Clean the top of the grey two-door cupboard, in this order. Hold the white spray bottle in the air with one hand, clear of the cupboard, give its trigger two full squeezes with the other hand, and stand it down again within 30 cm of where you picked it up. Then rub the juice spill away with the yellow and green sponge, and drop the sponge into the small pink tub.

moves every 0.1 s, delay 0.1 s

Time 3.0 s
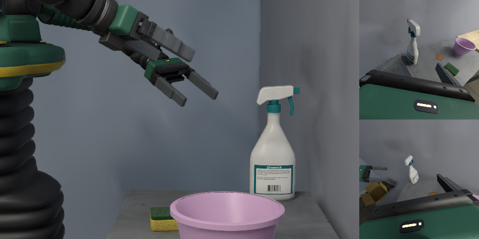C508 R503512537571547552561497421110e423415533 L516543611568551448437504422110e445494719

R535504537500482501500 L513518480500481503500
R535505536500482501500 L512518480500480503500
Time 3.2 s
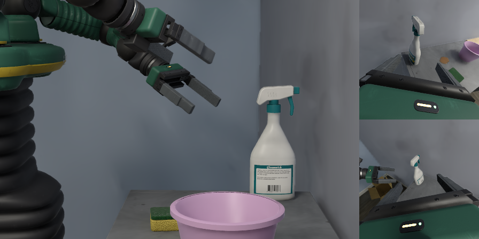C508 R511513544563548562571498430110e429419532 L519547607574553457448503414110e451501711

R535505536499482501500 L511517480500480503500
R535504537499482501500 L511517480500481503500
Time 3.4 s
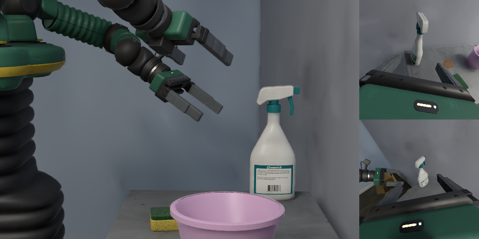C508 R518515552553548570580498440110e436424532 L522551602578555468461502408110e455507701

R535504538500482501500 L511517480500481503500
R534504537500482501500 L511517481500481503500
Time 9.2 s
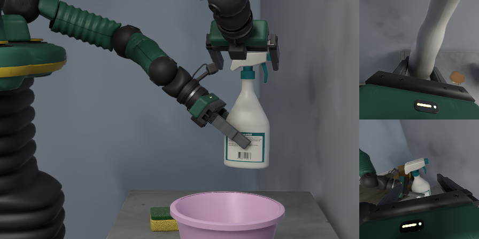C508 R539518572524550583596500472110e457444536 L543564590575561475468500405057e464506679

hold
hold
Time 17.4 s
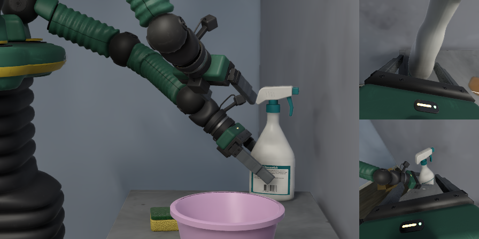C508 R529535567549551570582500443100e450437531 L558584590573564475468500405099e463511664

hold
hold
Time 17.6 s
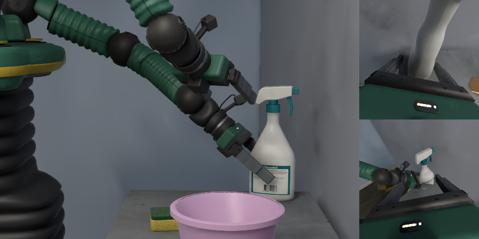C508 R529535567549551570582500443100e450437531 L558584590573564475468500405099e463511664

hold
hold
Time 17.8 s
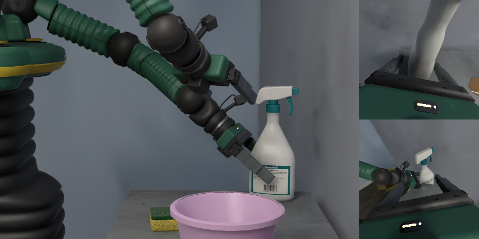C508 R529535567549551570582500443100e450437531 L558584590573564475468500405099e463511664

L498499501
hold
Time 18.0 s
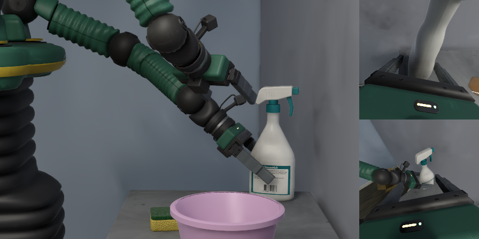C508 R529535567549551570582500443100e450437531 L558584590573564475468500405099e463511664

hold
L499498501
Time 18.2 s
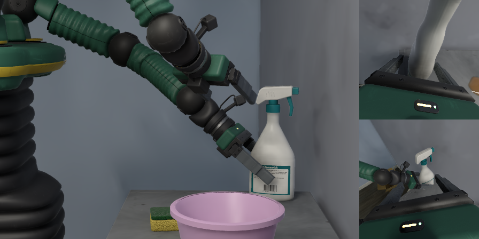C508 R529535567549551570582500443100e450437531 L558584590573564475468500405099e463511664

hold
R498500501500501501500 L496497502
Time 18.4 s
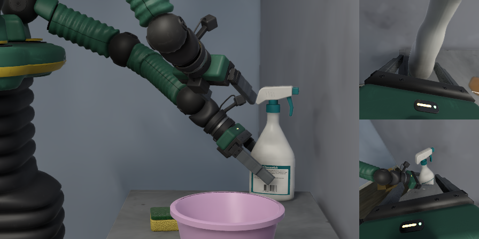C508 R529535567549551570582500443100e450437531 L558584590573564475468500405099e463511664

R496503499500502502500 L492496504
R493509496500505502500 L484495507500499501500e498504514
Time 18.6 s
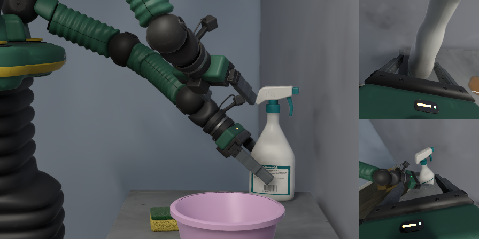C508 R529536566549552570581501442100e450437531 L557584591573564475468500405099e463511666

R489515492500509501500 L473493509
R484521488500513500500 L465492511500500500500
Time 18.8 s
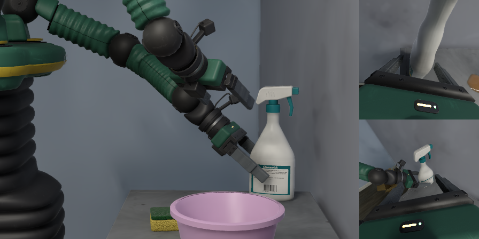C508 R527539565553552567578502437100e449437529 L552583592573564476468500405099e462512671

R480525485499516500500 L462491513
R478529483499518501500 L468493511
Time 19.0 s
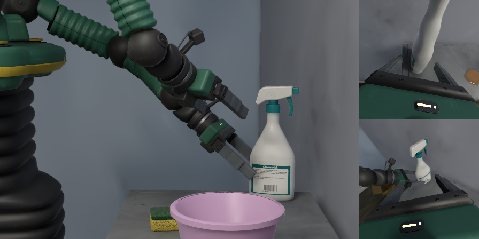C508 R523545561560552560570502428100e447439525 L544581595573564476468500405099e461513678

R478530483499518501500 L478495507
R478531482499518501500 L488497504
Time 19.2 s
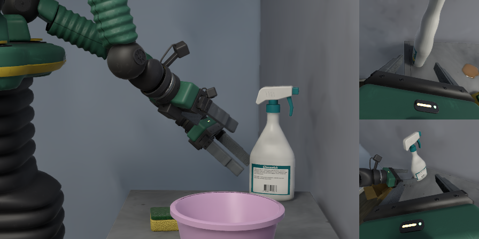C508 R520550559566553554562502422100e446440524 L540580597573564475468500405099e460514681

R478531482499518501500
R478531481499518501500 L498499501
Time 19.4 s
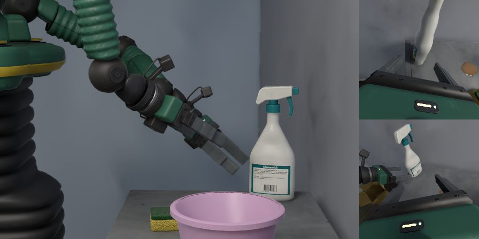C508 R515557555572554544551502414100e446443520 L538580597573564476468500405099e459514683

R477530481498518501500
R477530482498518501500
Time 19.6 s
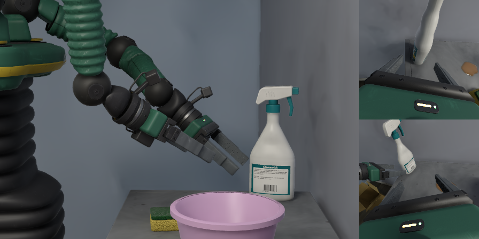C508 R509565550578555532537502407100e448451517 L538580597573564476468500405099e459514683

R477530482499518501500
R479528483499517501500
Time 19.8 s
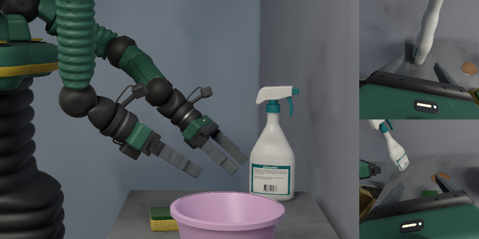C508 R505572546581555521524501403100e449458515 L538580597573564476468500405099e459514683

R481524485499515501500
R485518489499511500500
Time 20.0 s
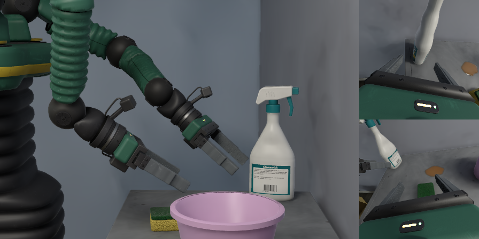C508 R500578542582556511513501401100e450465513 L538580597573564476468500405099e459514683

R489511493499507500500
R494505497499504500500
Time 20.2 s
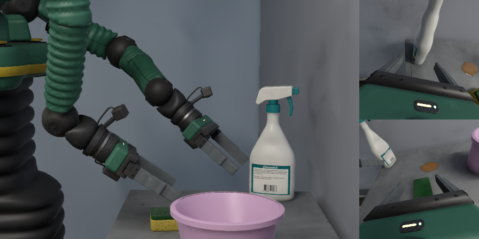C508 R499580541583556507509500400100e450467512 L538580597573564476468500405099e459514683

R497500500
R499498501
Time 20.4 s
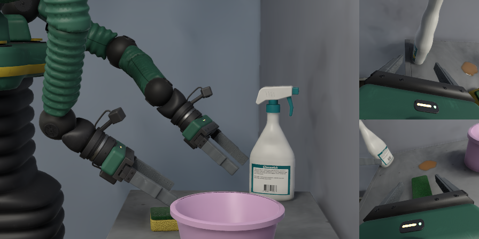C508 R498581540583556505506500400100e450469512 L538580597573564476468500405099e459514683

hold
hold
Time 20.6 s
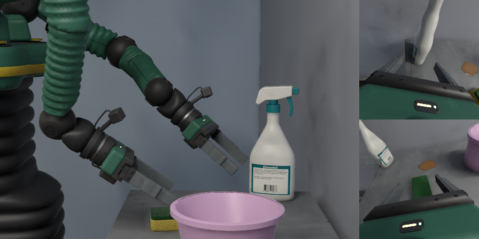C508 R498581540583556505506500400100e450469512 L538580597573564476468500405099e459514683

hold
hold
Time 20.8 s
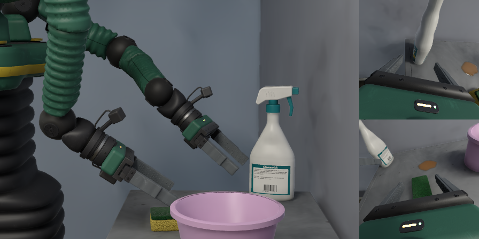C508 R498581540583556505506500400100e450469512 L538580597573564476468500405099e459514683

R500498501
hold
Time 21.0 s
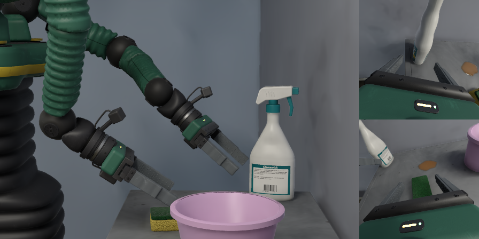C508 R498581540583556505506500400100e450469512 L538580597573564476468500405099e459514683

hold
hold
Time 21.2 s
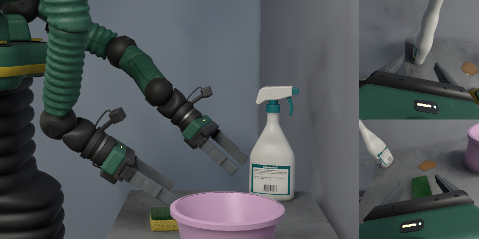C508 R498581540583556505506500400100e450469512 L538580597573564476468500405099e459514683

R501501502500500500486
R503505502
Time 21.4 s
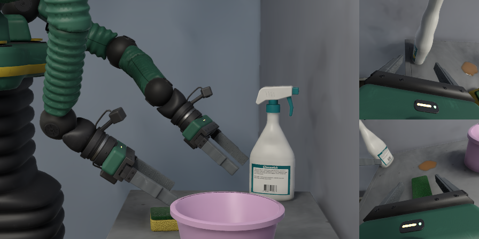C508 R498581540583556505506500400099e450469512 L538580597573564476468500405099e459514683

R505511503
R506515503500499500500
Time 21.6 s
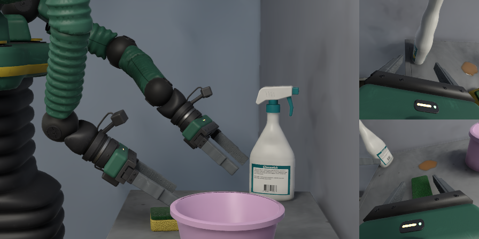C508 R499584541583556505506500400086e451472513 L538580597573564476468500405099e459514683

R506516502
R504515501
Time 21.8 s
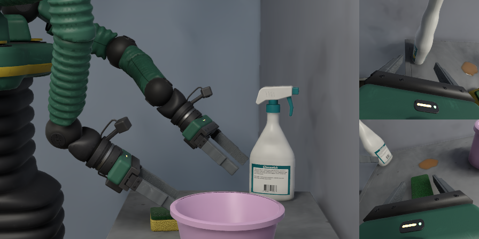C508 R501588541583556506507500400086e452476513 L538580597573564476468500405099e459514683

R502511501
R501506501500500500460
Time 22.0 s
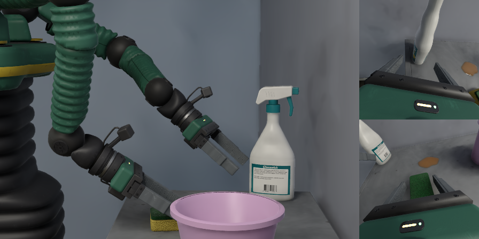C508 R502591541583556506507500400086e452478513 L538580597573564476468500405099e459514683

R500503501500500500460
R499501501500500500460
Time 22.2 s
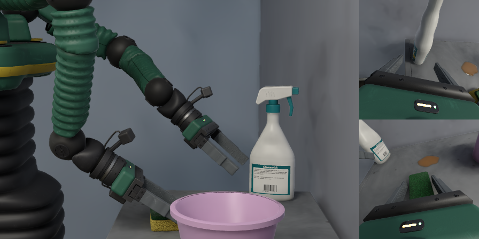C508 R502592541583556506507500400071e452479513 L538580597573564476468500405099e459514683

R498500501500500500466
hold
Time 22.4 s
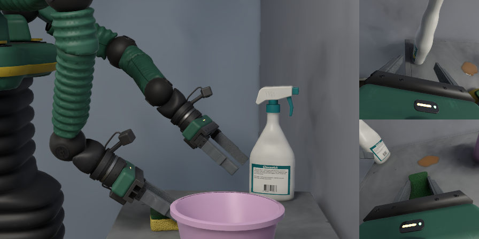C508 R502592541583556506507500400038e452480513 L538580597573564476468500405099e459514683

R499500501
hold
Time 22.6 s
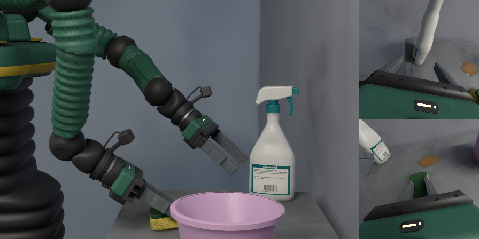C508 R502592541583556506507500400033e452480513 L538580597573564476468500405099e459514683

hold
R499499501
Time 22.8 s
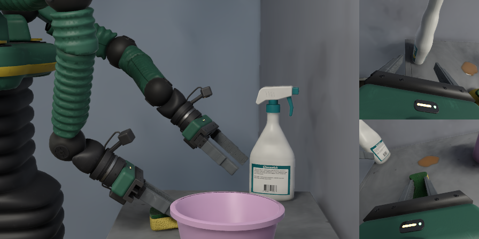C508 R502592541583556506507500400033e452480513 L538580597573564476468500405099e459514683

R501495501
R506491501
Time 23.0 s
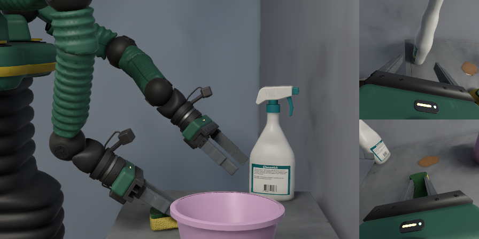C508 R502591541583556506507500400033e452479513 L538580597573564476468500405099e459514683

R519486500
R531483499
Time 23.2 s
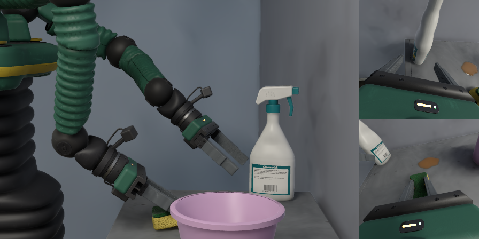C508 R506589541583556506507500400032e453476514 L538580597573564476468500405099e459514683

R543486499499502500500
R551491499
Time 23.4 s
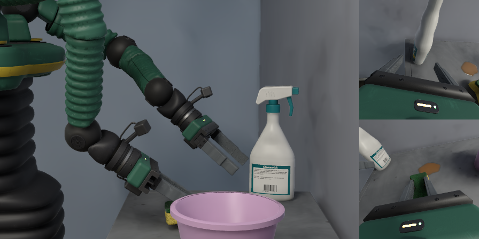C508 R515586540583556505506500400032e455472517 L538580597573564476468500405099e459514683

R551496500500502500500
R546498499500502500500
